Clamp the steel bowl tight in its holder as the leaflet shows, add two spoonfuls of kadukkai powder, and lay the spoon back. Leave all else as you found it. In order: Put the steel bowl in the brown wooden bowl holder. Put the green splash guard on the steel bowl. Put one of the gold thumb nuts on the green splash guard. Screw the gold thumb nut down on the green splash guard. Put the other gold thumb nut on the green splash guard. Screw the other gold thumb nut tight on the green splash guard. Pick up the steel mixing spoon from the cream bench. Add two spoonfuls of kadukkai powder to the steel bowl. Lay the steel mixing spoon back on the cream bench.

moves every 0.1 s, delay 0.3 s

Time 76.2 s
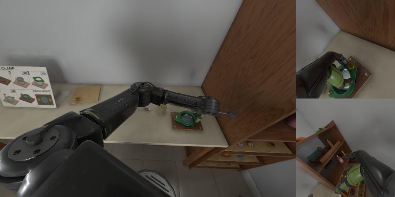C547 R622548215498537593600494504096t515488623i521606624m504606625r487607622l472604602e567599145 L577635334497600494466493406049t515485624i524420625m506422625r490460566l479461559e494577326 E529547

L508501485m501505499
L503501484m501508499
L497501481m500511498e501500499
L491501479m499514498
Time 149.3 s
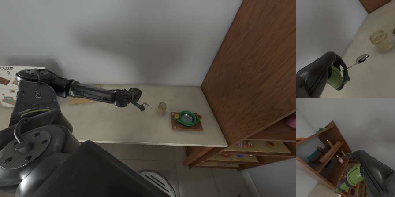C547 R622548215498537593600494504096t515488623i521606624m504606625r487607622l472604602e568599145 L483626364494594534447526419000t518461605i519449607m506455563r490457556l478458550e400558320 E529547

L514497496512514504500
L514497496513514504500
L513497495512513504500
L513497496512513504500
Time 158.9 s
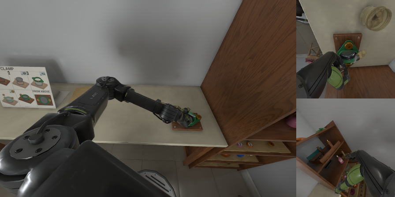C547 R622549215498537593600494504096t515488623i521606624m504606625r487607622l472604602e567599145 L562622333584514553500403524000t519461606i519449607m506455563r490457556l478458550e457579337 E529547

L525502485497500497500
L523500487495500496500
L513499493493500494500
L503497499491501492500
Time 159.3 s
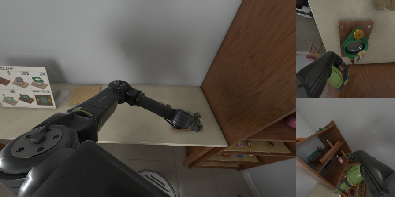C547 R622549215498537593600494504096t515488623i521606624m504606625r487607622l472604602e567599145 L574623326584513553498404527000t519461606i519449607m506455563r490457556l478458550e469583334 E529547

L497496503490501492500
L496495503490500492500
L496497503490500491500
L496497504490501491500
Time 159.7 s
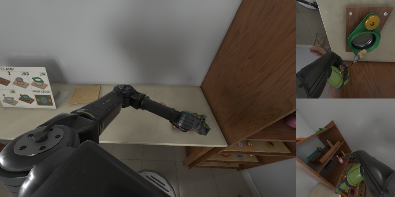C547 R622549215498537593600494504096t515488623i521606624m504606625r487607622l472604602e567599145 L579623323585511551489408538000t519461606i519449607m506455563r490457556l478458550e467586333 E529547

L496497504490501492500e485502501
L496497505490500492500t501490494i502508495e486502501
L495498506490500491500e485504499
L494498505490500491500
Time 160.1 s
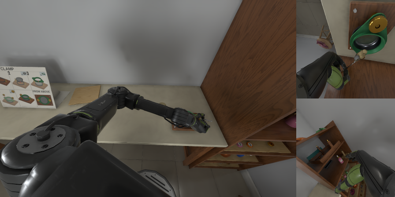C547 R622549215498537593600494504096t515488623i521606624m504606625r487607622l472604602e567599145 L578622325586508550478417551000t519461606i519449607m506455563r490457556l478458550e461588333 E529547

L494496506490500491500
L494496506490500492500
L494495507490500492500
L494495507490501491500
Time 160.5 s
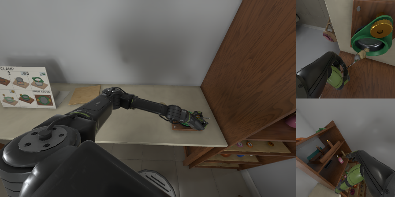C547 R622549215498537593600494504096t515488623i521606624m504606625r487607622l472604602e567599145 L576621327587505549468429563000t519461605i519449607m506455563r490457556l478458550e454590332 E529547

L493495507490501491500
L493496508490500492500
L493497508490500492500
L493497507490500491500
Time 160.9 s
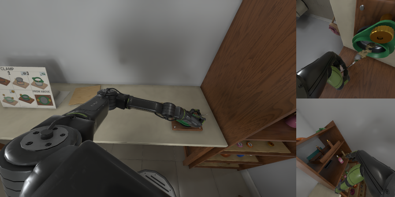C547 R622549215498537593600494504096t515488623i521606624m504606625r487607622l472604602e567599145 L574619330588501548461444573000t519461605i519449607m506455563r490457556l478458550e449590332 E529547

L494498507491500492500
L495498506493500494500
L496498504496500496500
L498498502
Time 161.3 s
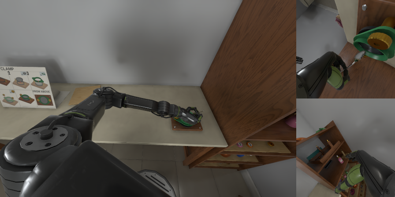C547 R622549215498537593600494504096t515488623i521606624m504606625r487607622l472604602e567599145 L572617333588498548455461580000t519461605i519449607m506455563r490457556l478458550e446588332 E529547

L499489501501500501500
L498479501503500503500
L493474504505500504500
L487475507505500504500
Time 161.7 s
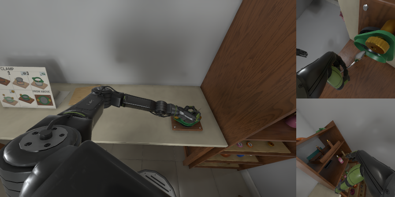C547 R622549215498537593600494504096t515488623i521606624m504606625r487607622l472604602e567599145 L571617334587497549453467582000t519461605i519449607m506455563r490457556l478458550e445587333 E529547

L477482512504500503500
L468491515503500502500
L464497517502500502500
L463499517502501502500e476464501
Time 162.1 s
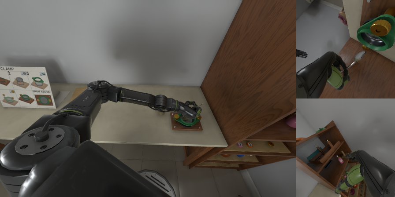C547 R622549215498537593600494504096t515488623i521606624m504606625r487607622l472604602e567599145 L567607336588498548455459580000t519461605i519449607m506455563r490457556l478458550e439577336 E529547

L463500518502501502500e476468498
L464502517502500502500e478472496
L464502517502500502500
L465503517502500502500
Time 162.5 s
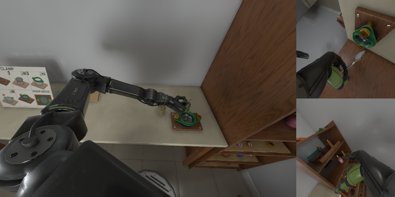C547 R622549215498537593600494504096t515488623i521606624m504606625r487607622l472604602e567599145 L552605343588499548457455578000t519461605i519449607m506455563r490457556l478458550e429562336 E529547

L470503514502500502500
L478503511502500501500
L488501506
hold
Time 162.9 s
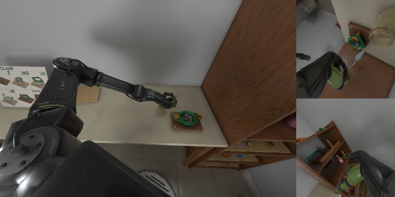C547 R622548215498537593600494504096t515488623i521606624m504606625r487607622l472604602e567599145 L538606350588500548458452577000t519461605i519449607m506455563r490457556l478458550e422554334 E529547

hold
hold
hold
L502507501499499500500
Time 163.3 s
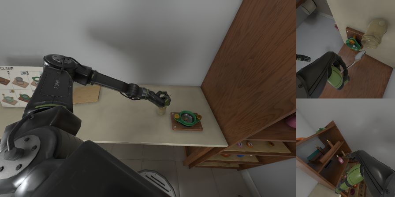C547 R622548215498537593600494504096t515488623i521606624m504606625r487607622l472604602e568599145 L532607353588500548458450576000t519461605i519449607m506455563r490457556l478458550e419551333 E529547

L503515502497498500500
L501519503496498499500
L499518503495499497500
L498518503495500497500
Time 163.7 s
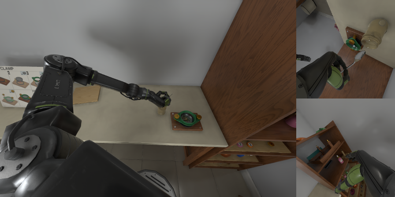C547 R622548215498537593600494504096t515488623i521606624m504606625r487607622l472604602e568599145 L533609353587501549458451576000t519461605i519449607m506455563r490457556l478458550e421554334 E529547

L498518502496500497500
L498519501
L499520500
L500520500501500501500
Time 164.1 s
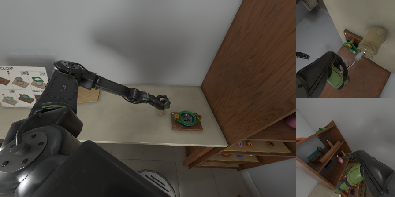C547 R622548215498537593600494504096t515488623i521606624m504606625r487607622l472604602e568599145 L533617354587501550455458579000t519461605i519449607m506455563r490457556l478458550e423559334 E529547

L500519499502500502500
L500514499504500503500
L500509500506500504500
L500505500506500505500
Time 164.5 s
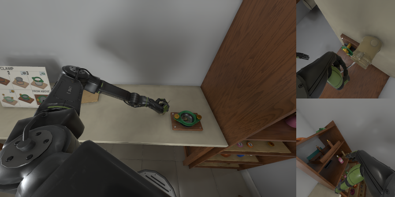C547 R622548215498537593600494504096t515488623i521606624m504606625r487607622l472604602e568599145 L533626354587501550455458579000t519461605i519449607m506455563r490457556l478458550e425565335 E529547

L500504499506500506500
L500504499506500506500
L500504499506500505500
L501502499506500505500
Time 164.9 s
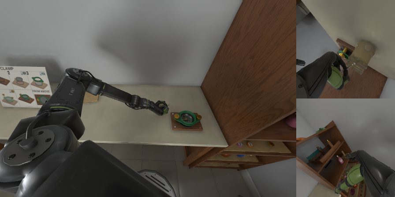C547 R622548215498537593600494504096t515488623i521606624m504606625r487607622l472604602e568599145 L533630354587502550458449575000t518461605i519449607m506455563r490457556l478458550e426565335 E529547

L501500499506500505500
L501499498506500505500
L501499498506500505500
L501499498506500505500
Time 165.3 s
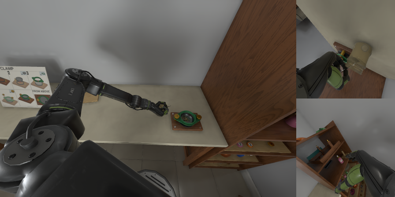C547 R622548215498537593600494504096t515488623i521606624m504606625r487607622l472604602e568599145 L533632353586504550462439570000t518461605i519449607m506455563r490457556l478458550e425566334 E529547

L502499499506500505500
L502499498506500505500
L502498497507500505500
L502497497507500505500
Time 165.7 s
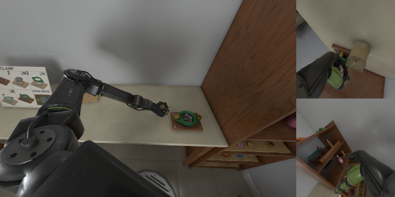C547 R622548215498537593600494504096t515488623i521606624m504606625r487607622l472604602e567599145 L534632353586506550467431564000t518461605i519449607m506455563r490457556l478458550e424567334 E529547

L503496497506500505500
L503496497506499505500
L503497496506500505500e501505499
L502497497506500505500e503501501
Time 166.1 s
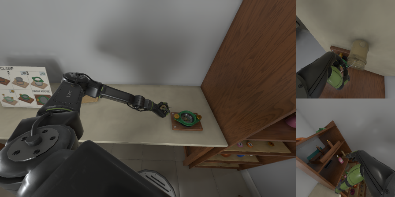C547 R622548215498537593600494504096t515488623i521606624m504606625r487607622l472604602e568599145 L535631351586508551473422557000t519461605i519449607m506455563r490457556l478458550e423570333 E529547

L503496497506500505500
L503497497506500505500
L503496496506500505500
L502497497506499505500
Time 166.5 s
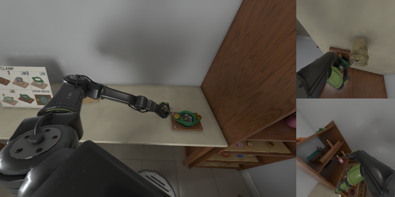C547 R622548215498537593600494504096t515488623i521606624m504606625r487607622l472604602e567599145 L536630350585509552479416549000t519461605i519449607m506455563r490457556l478458550e424572333 E529547

L502497497506499505500
L502497497507500505500
L503496496507500505500
L503496497506500505500
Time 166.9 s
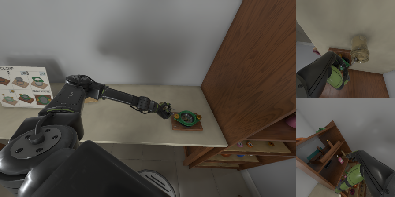C547 R622548215498537593600494504096t515488623i521606624m504606625r487607622l472604602e567599145 L537629349584511553485411542000t519461605i519449607m506455563r490457556l478458550e425573333 E529547

L502495497506500505500
L501492498506500505500
L501489499505500505500
L501487499504500504500e507491504
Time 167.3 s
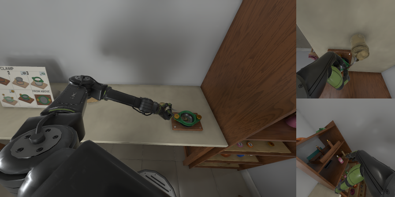C547 R622548215498537593600494504096t515488623i521606624m504606625r487607622l472604602e567599145 L538627347583512554492406532000t519461605i519449607m506455563r490457556l478458550e429573334 E529547

L501486499504500503500e506490504
L500491500
L500497500501500501500
L499499500
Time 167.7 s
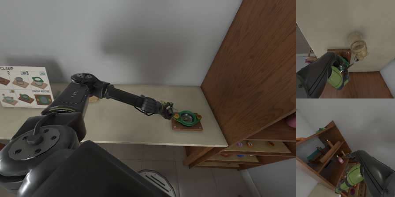C547 R622548215498537593600494504096t515488623i521606624m504606625r487607622l472604602e567599145 L539623346582513555499403525000t519461605i519449607m506455563r490457556l478458550e431570336 E529547

hold
hold
hold
hold
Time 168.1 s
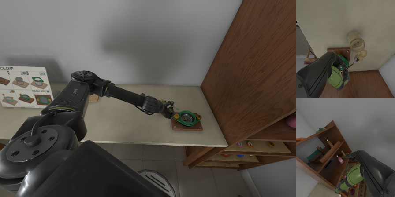C547 R622548215498537593600494504096t515488623i521606624m504606625r487607622l472604602e567599145 L539621346582514555500403523000t519461605i519449607m506455563r490457556l478458550e431569336 E529547

hold
hold
hold
L509499495
